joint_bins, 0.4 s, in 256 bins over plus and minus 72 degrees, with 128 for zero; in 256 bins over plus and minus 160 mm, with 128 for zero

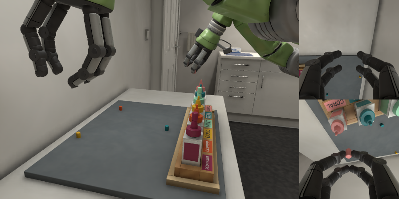R joints -10 -43 75 101 118 135 60, 450 -182 225, 48 -12 -87, 27 96 2, 8, tips 18 -13 146, 18 11 145, -18 7 143, -18 -6 143. L joints 20 18 76 33 121 146 -75, 596 383 297, 23 8 -97, 97 4 24, 33, tips 18 24 147, 18 -24 147, -18 -24 146, -18 24 147. Torso joints 758. Base. Camera 403 652 355, 23 -92 -31, -97 -25 2

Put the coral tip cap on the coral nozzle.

132 122 118 142 133 122 131 0 128 128 128 128 128 128 128 128 128 128 128 128 128 128 128 128 128 128 128 68 128 128 128 128 128 128 128 128 128 128 128 128 128 128 128 128
